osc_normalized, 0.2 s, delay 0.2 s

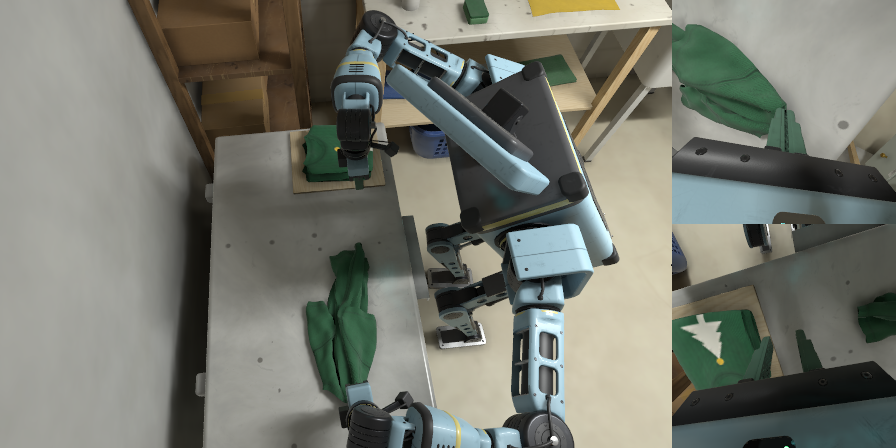R 434 -48 961, -6 0 -100, -2 100 0, 33. L 471 476 885, 5 -37 -93, -13 92 -37, 2. Base. Camera 498 611 1940, 0 -48 -88, -100 5 -3

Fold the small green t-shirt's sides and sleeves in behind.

[0.000, 0.000, 0.000, 0.000, 0.000, 0.000, 0.40, -0.012, -0.073, 0.000, 0.000, 0.000, 0.000, 1.00, 0.001, 0.083, -0.007]
